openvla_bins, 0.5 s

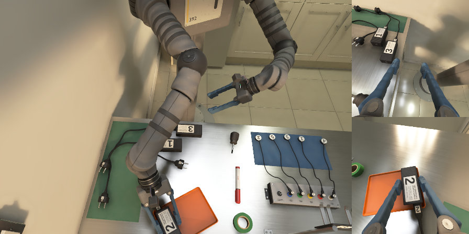R -24 350 697, 32 91 25, -90 38 -24, 49. L 153 -61 899, -76 32 56, 5 -84 55, 64. Camera 814, 0 -54 -84

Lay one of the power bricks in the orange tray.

128 129 130 129 128 128 132 128 128 128 128 128 128 132
